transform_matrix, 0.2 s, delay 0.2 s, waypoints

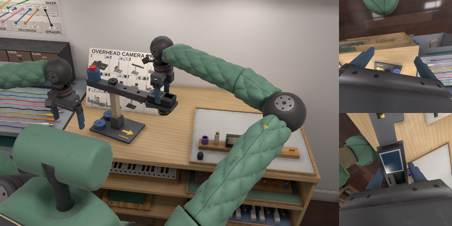R 680 60 258, 0 -1 -100, 100 2 0, 68. L 393 300 237, 0 0 -100, 0 100 0, 110. Base. Camera -276 -446 966, 72 36 -59, 45 -89 2
right matrix: -0.024 1.000 -0.002 0.680 1.000 0.024 -0.009 0.060 -0.009 -0.002 -1.000 0.258; gripper: 0.068
left matrix: -1.000 0.000 -0.002 0.393 0.000 1.000 -0.001 0.300 0.002 -0.001 -1.000 0.237; gripper: 0.110
base: 0.000 0.000 0.000

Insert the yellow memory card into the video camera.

right matrix: -0.025 1.000 -0.002 0.698 1.000 0.025 -0.013 0.025 -0.013 -0.002 -1.000 0.298
left matrix: -1.000 0.000 -0.001 0.393 0.000 1.000 0.000 0.300 0.001 0.000 -1.000 0.237
base: 0.000 0.001 0.000
